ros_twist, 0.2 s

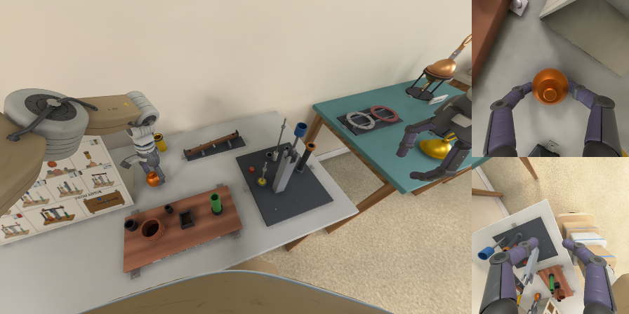R 313 -367 1092, 0 0 -100, -100 9 0, 39, tips 0 -28 146, 0 28 146. L 452 316 806, -17 12 -98, 57 82 0, 51, tips 0 34 146, 0 -34 146. Base. Head 0 52. Camera 96 -1 1387, 62 0 -79, 0 -100 0

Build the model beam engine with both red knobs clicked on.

right_twist: {linear: {x: 0.000, y: 0.000, z: 0.000}, angular: {x: 0.00, y: 0.00, z: 0.00}}
right_gripper: {position: 0.039}
right_thumb: {thumb_x: 0.000, thumb_y: 0.000, thumb_z: 0.000}
right_index: {index_x: 0.000, index_y: 0.000, index_z: 0.000}
left_twist: {linear: {x: 0.002, y: 0.002, z: 0.021}, angular: {x: 0.00, y: 0.00, z: 0.00}}
left_gripper: {position: 0.036}
left_thumb: {thumb_x: 0.000, thumb_y: 0.000, thumb_z: 0.000}
left_index: {index_x: 0.000, index_y: 0.000, index_z: 0.000}
cmd_vel: {linear: {x: 0.000, y: 0.000}, angular: {z: 0.00}}
head: {pan: 0.00, tilt: 0.00}
